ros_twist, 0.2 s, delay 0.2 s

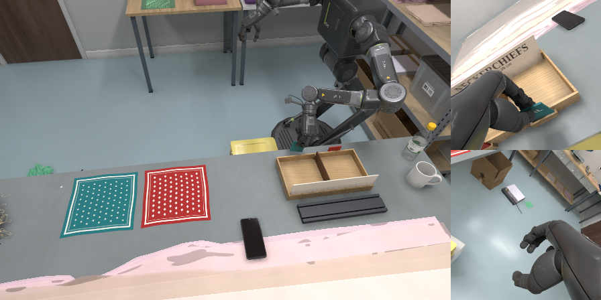R 487 -35 324, -1 0 -100, 100 0 -1, 40, tips 15 19 124, 24 74 125, 6 75 125, -10 40 66, -21 39 59. L 382 493 105, 17 8 -98, -10 -99 -9, 0, tips 15 -38 125, 24 -51 126, 6 -53 124, -10 -43 56, -22 -42 51. Base. Camera 895 1246 1081, -14 -62 -77, -98 21 1

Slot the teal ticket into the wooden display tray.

right_twist: {linear: {x: 0.000, y: 0.000, z: 0.000}, angular: {x: 0.00, y: 0.00, z: 0.00}}
right_gripper: {position: 0.041}
right_thumb: {thumb_x: 0.000, thumb_y: 0.000, thumb_z: 0.000}
right_index: {index_x: 0.000, index_y: 0.000, index_z: 0.000}
right_middle: {middle_x: 0.000, middle_y: 0.000, middle_z: 0.000}
right_ring: {ring_x: 0.000, ring_y: 0.000, ring_z: 0.000}
right_little: {little_x: 0.000, little_y: 0.000, little_z: 0.000}
left_twist: {linear: {x: -0.002, y: 0.010, z: -0.061}, angular: {x: 0.08, y: -0.13, z: 0.20}}
left_gripper: {position: 0.000}
left_thumb: {thumb_x: 0.000, thumb_y: 0.000, thumb_z: 0.000}
left_index: {index_x: 0.000, index_y: 0.000, index_z: 0.000}
left_middle: {middle_x: 0.000, middle_y: 0.000, middle_z: 0.000}
left_ring: {ring_x: 0.000, ring_y: 0.000, ring_z: 0.000}
left_little: {little_x: 0.000, little_y: 0.000, little_z: 0.000}
cmd_vel: {linear: {x: 0.000, y: 0.000}, angular: {z: 0.00}}
